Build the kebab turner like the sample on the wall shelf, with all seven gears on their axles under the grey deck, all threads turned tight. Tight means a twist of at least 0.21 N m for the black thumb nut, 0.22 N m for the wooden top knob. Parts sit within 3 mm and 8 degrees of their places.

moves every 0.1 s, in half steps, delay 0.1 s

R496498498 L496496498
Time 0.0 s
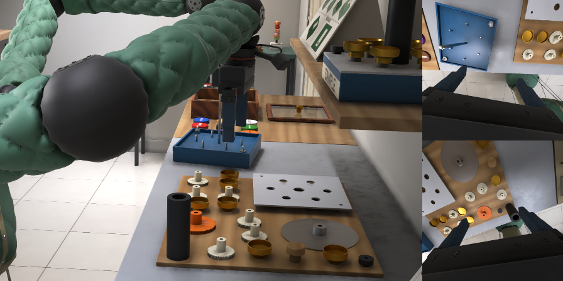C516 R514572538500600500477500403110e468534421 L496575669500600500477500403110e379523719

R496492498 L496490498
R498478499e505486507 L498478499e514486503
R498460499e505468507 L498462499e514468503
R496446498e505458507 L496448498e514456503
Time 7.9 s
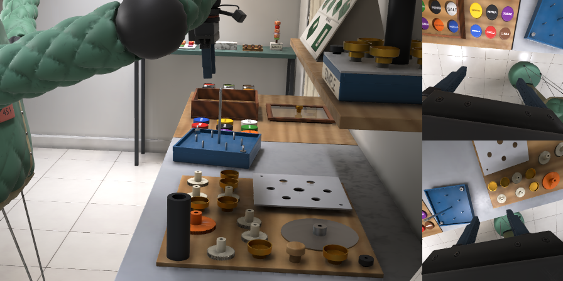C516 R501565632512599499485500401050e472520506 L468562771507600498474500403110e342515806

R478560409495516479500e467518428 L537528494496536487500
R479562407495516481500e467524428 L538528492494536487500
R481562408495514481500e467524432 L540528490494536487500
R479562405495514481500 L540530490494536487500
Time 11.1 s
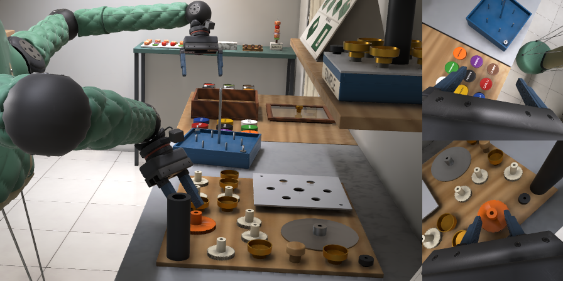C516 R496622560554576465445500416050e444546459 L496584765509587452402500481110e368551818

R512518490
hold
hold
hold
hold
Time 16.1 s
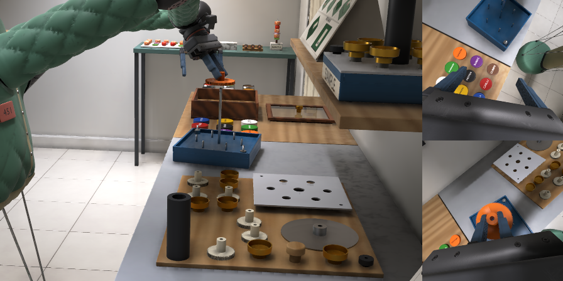C516 R511573697554576465445500416022e474504592 L496584765509587452402500480110e368551818

R498510498
R498512498
R498512498
R496512497
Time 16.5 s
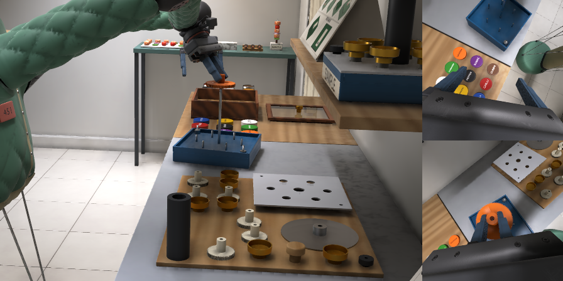C516 R511575697554576464445500416022e475505592 L496584765509587452402500480110e368551818

R496512497
hold
hold
R496496499502500498500
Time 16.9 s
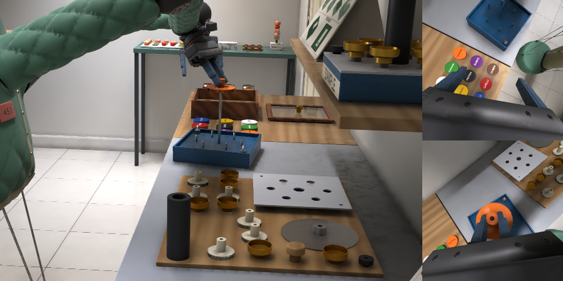C516 R511578696554576464445500416022e476506592 L496584765509587452402500481110e368551818

hold
hold
R496502497
R496506499
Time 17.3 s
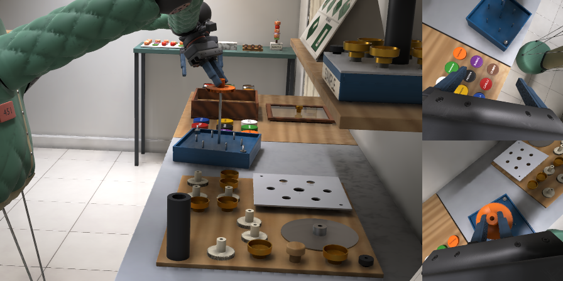C516 R511578696554576465445501416022e476506592 L496584765509587452402500481110e368551818

R496510499
R496510499
R496510499
hold
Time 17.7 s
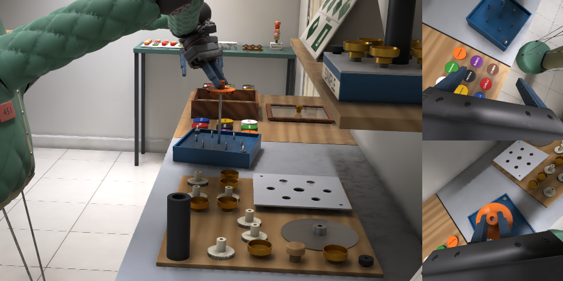C516 R511579696555576465445501416022e476506593 L496584765510587452402500481110e368551818

hold
R496504501
R496500501
R494498501
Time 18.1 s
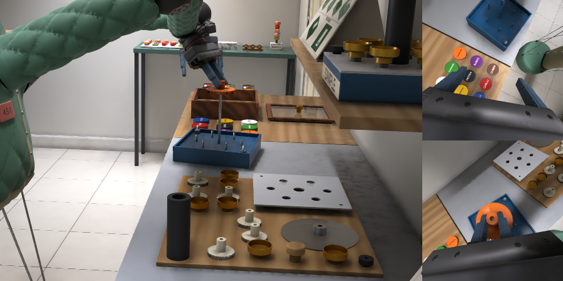C516 R511579696555576464445501416022e476507593 L496584765509587452402500481110e368551818

R492498499
R492498497
R495498495
R497498495
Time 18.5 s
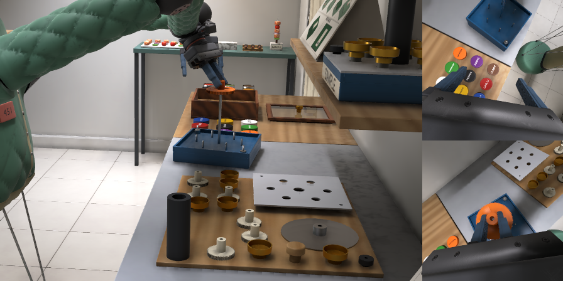C516 R511579696555576465445501416022e476506592 L496584765509587452402500480110e368551818

R501498496500500502500
R500498500
R502498502
R497498504
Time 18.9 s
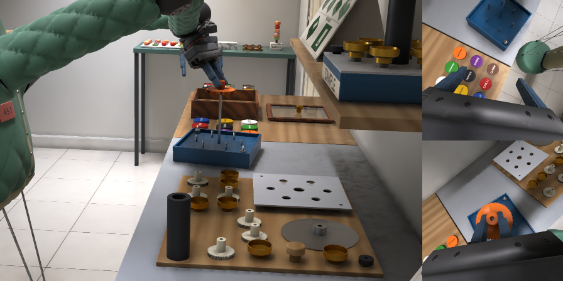C516 R511579696554576465445500416022e476507592 L496584765509587452402500480110e368551818

R493496505
R489496502
R488496498
R491496494
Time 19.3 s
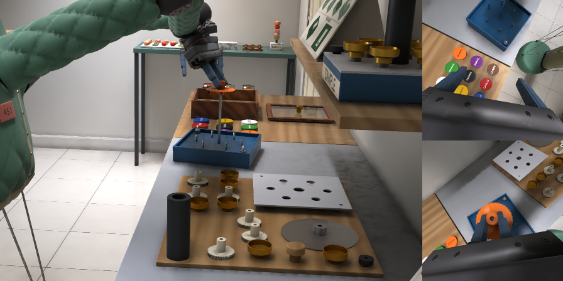C516 R511579696555576464445500416022e476506592 L496584765509587452402500481110e368551818

R493496493
R494496497
R496496499
R496502501
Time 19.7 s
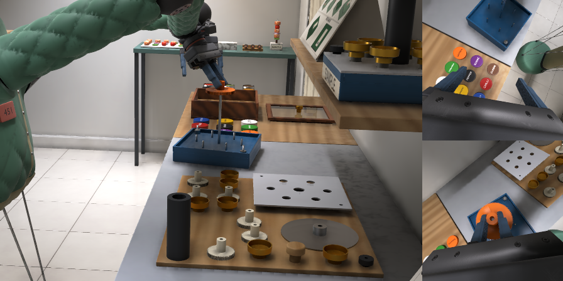C516 R511580696555576465445501416022e476507592 L496584765509587452402500480110e368551818

R496506501
hold
R496500499
hold
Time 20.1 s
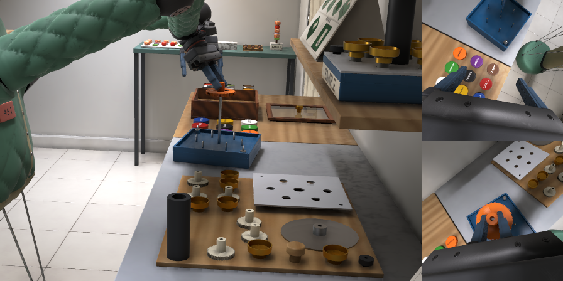C516 R511581696554576465445500416022e476507592 L496584765509587452402500481110e368551818

hold
R496516499
R496536499
R496550499
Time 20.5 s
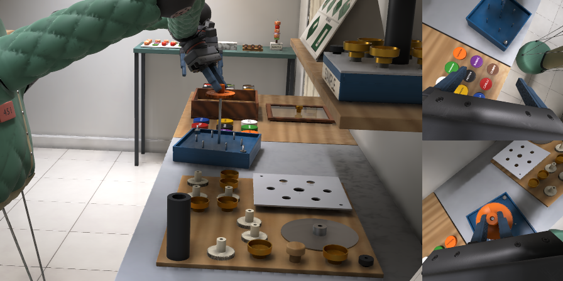C516 R511585696554576465445500416022e477509593 L496584765509587452402500480110e368551818

R496552499
R496554499
R496554499
R496554499
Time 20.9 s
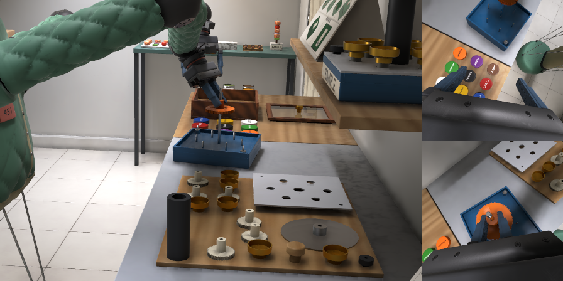C516 R511597696554576465445500416022e479515595 L496584765509587452402500480110e368551818

R496552499
R496554499
R496554499
R496554499
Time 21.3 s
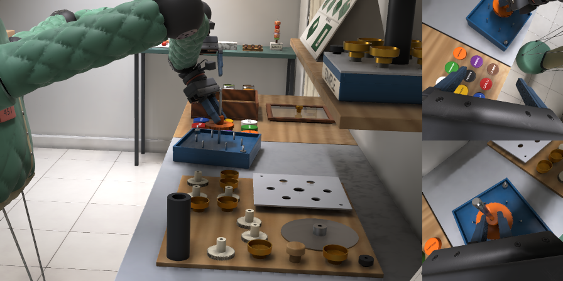C516 R511608696554576465445500416022e481521597 L496584765509587452402500480110e368551818

R496550499
R496542499
R496528499
R496512499
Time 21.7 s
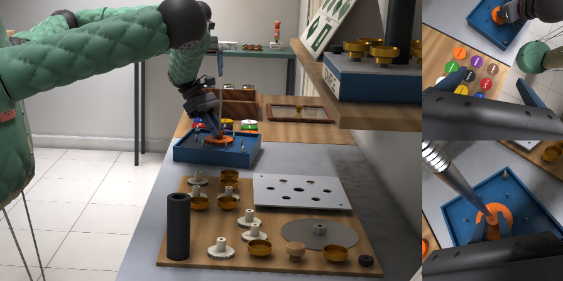C516 R511618696554576465445500416022e482526598 L496584765509587452402500480110e368551818

hold
hold
R496498499500500500522
hold
hold
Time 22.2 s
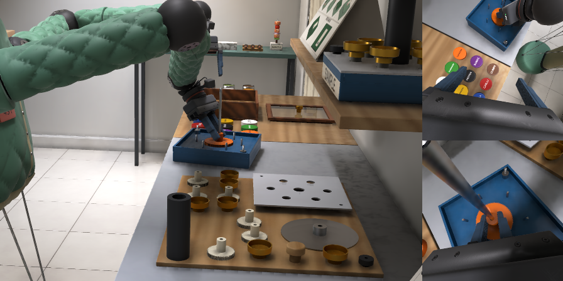C516 R511618697554576465445500416032e482527599 L496584765509587452402500480110e368551818

hold
R499496496
hold
hold
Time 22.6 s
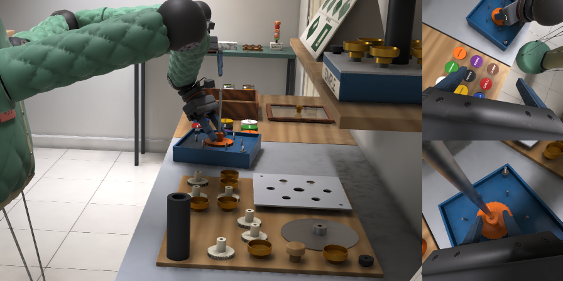C516 R511618697554576465445500416044e482527599 L496584765509587452402500480110e368551818

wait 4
R496496497
hold
hold
R498496498
hold
R491486503
R478470511
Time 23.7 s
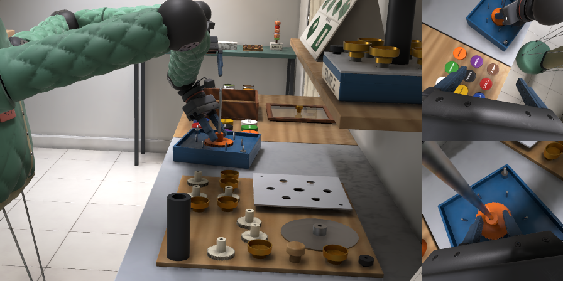C516 R511618696554576465445500416044e482526599 L496584765509587452402500480110e368551818

R464458510505494507500
R453454502512488516500
R452462474515484523500
R455476438514480527500
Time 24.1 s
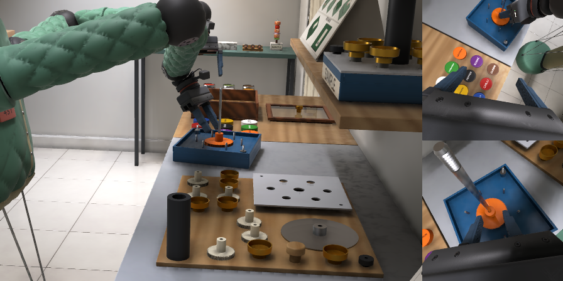C516 R503610698550582472450501413044e483523591 L496584765509587452402500480110e368551818

R466488407512480526500
R477492391512480526500
R486496388510482524500
R493496383509482522500
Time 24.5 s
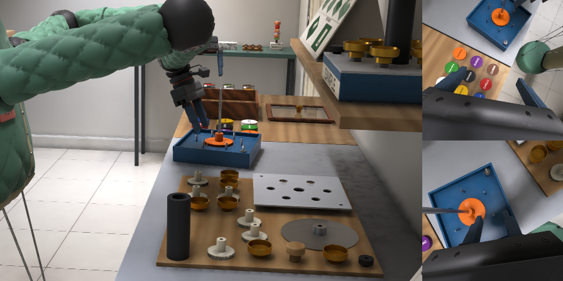C516 R497608679537592486463501407044e487525560 L496584765510587452402500480110e368551818

R494496386505484521500e498522366
R496496386505484521500e491526371
R496498386505484521500e485532372
R499502384505484521500e479536371
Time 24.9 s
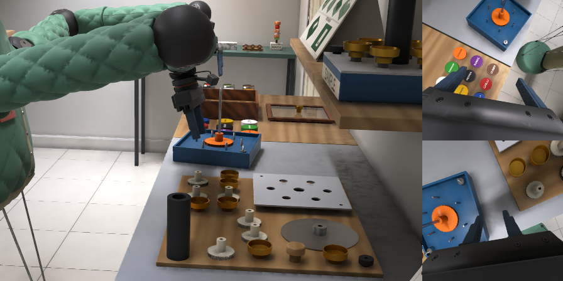C516 R496607656525597494475501403044e485529531 L496584765510587452402500480110e368551818

R499510382504482523500e474542376
R496520388504480527500
R494530410502482525500
R495534442501484520500
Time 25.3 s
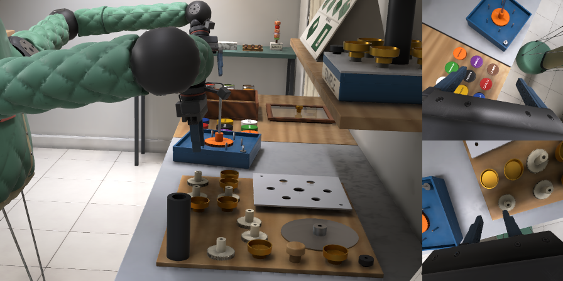C516 R496611632508600500488501401044e478538506 L496584765510587452402500480110e367551818

R497530471500490514500
R498514489499496506500
hold
hold
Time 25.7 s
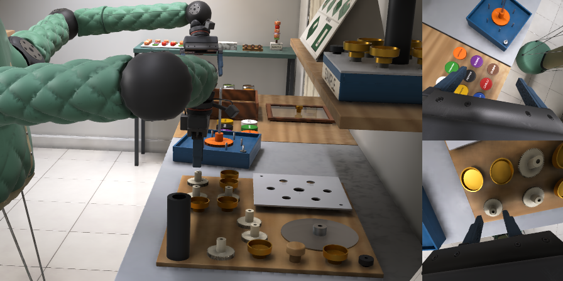C516 R496616627500600500494500400044e478542503 L496584765509587452402500480110e367550818

R498498498
R499508496
R501524496
R501536496
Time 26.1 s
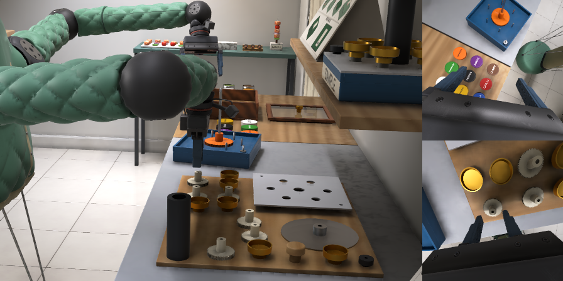C516 R496617626500600500494500400044e478544502 L496584765509587452402500481110e368551818

R498540498
R496530497
R498512498e505508507
R498500498e504500511
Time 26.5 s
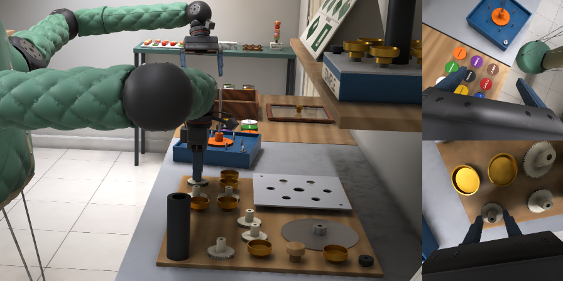C516 R496625626500600500494500400044e479547503 L496584765509587452402500480110e368551818

hold
hold
R498498498500500500460
R498498498500500500460
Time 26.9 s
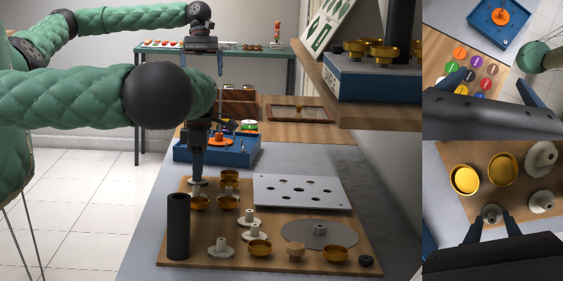C516 R496625626500600500494500400044e479547503 L496584765509587452402500480110e368551818

R498496500500500500460
R498496500500500500471
hold
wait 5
R498472502500494498500
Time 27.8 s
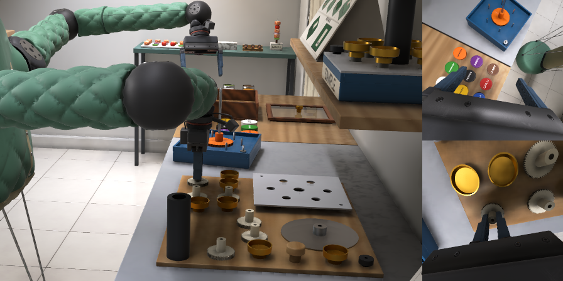C516 R496625626500600500494500400017e479547503 L496584765509587452402500480110e368551818

R498448510500490498500
R500434535500484500500
R500434565500478500500
R501444591500474500500e532474588
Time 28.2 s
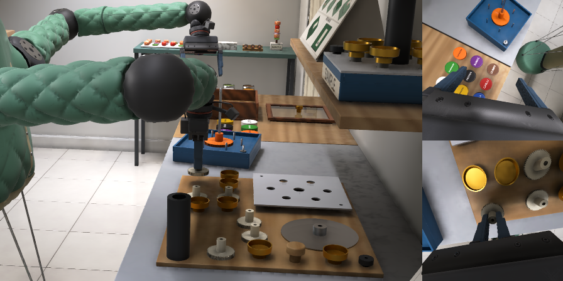C516 R496615631500600500503500400017e481541509 L496584765510588453402500480110e367551818

R501456606500476498500e535480607
R500466609500478498500e534490613
R500472611502478498500e531498610
R502476612502478500500e527502618
